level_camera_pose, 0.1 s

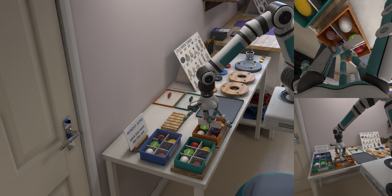R 254 880 1395, 10 99 6, 46 -11 88, 1, tips 0 -4 145, 113 -37 129, 6 10 145, -5 9 145, -113 -37 129. Base. Camera 988, -3 47 88, 100 6 0
R564720599510599506546489588001t500500500i500500500m500500500r500500500l500500500 B500500500

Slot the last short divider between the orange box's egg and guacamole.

R563721599511599504545491589000t500515490m494491494r506489493
